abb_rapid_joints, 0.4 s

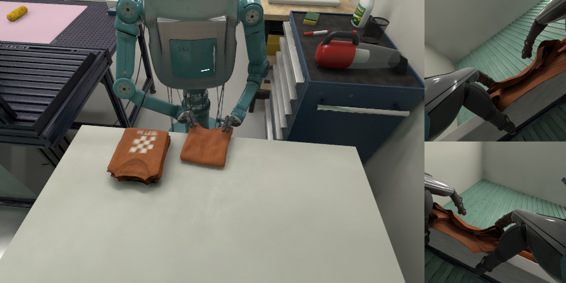R joints 40 19 -102 84 -93 -91 127, 442 -13 4, 95 28 -15, 17 -5 98, 96, tips 15 -10 124, 21 103 125, 4 104 125. L joints 2 20 -33 89 27 47 -14, 477 111 4, 92 -35 -17, -17 5 -98, 96, tips 15 10 124, 21 -103 125, 4 -103 125. Torso joints 243. Base. Camera 1119 -2 751, -64 6 -77, 8 100 1
T_ROB_R: MoveAbsJ [39.8,19.0,-102.0,83.7,-93.2,-91.4,127.3], vmax, fine, tool0;
T_ROB_R: g_MoveTo 96.0;
T_ROB_R: Set_thumb [14.9,-9.9,123.7];
T_ROB_R: Set_index [21.3,103.3,124.8];
T_ROB_R: Set_middle [4.0,104.0,125.2];
T_ROB_L: MoveAbsJ [2.0,19.6,-32.6,88.8,26.6,47.2,-14.2], vmax, fine, tool0;
T_ROB_L: g_MoveTo 96.0;
T_ROB_L: Set_thumb [14.8,9.7,123.8];
T_ROB_L: Set_index [21.0,-102.8,125.2];
T_ROB_L: Set_middle [4.2,-103.5,125.4];
Set_torso [243.1];
Set_base [0.0,0.0,0.0];

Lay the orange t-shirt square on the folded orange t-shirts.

T_ROB_R: MoveAbsJ [39.8,19.6,-101.9,86.2,-93.5,-91.3,125.5], vmax, fine, tool0;
T_ROB_R: Set_thumb [15.0,-10.0,124.0];
T_ROB_R: Set_index [21.2,103.5,124.5];
T_ROB_R: Set_middle [4.0,104.2,125.2];
T_ROB_L: MoveAbsJ [0.1,20.4,-32.0,92.0,26.8,46.2,-15.0], vmax, fine, tool0;
T_ROB_L: Set_thumb [14.8,9.8,124.0];
T_ROB_L: Set_index [20.9,-103.3,125.3];
T_ROB_L: Set_middle [4.3,-103.4,125.2];
Set_base [0.1,0.1,0.0];
